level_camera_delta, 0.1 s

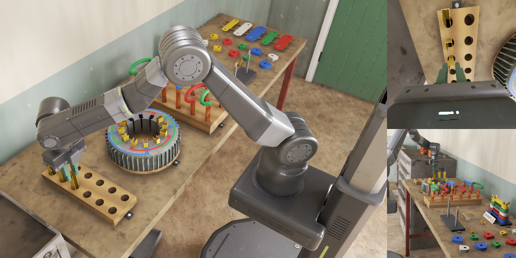R -319 798 663, 0 100 0, 54 0 84, 18. Base. Camera 891, 3 67 74, 100 -5 0

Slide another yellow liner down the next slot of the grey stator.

R500500500500500500497 B500500500
